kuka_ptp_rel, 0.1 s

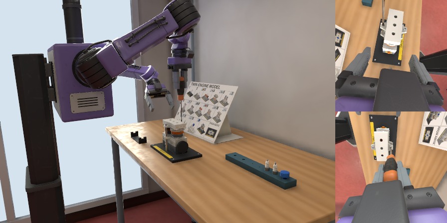R joints 123 20 71 95 -30 -98 -4, 464 -21 293, 0 0 -100, 98 20 0, 29. L joints 90 66 80 120 -45 -56 -38, 429 101 186, -1 -71 -71, -100 2 0, 94. Torso joints 797. Base. Camera -106 -1070 416, 43 88 -19, 90 -44 -4

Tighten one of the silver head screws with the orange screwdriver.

R: PTP_REL {A1 2.48, A2 -1.17, A3 -2.72, A4 0.07, A5 1.56, A6 2.33, A7 10.60}
R: GRIP(1.4)
L: PTP_REL {A1 0.05, A2 0.00, A3 0.02, A4 0.00, A5 0.06, A6 -0.06, A7 0.04}
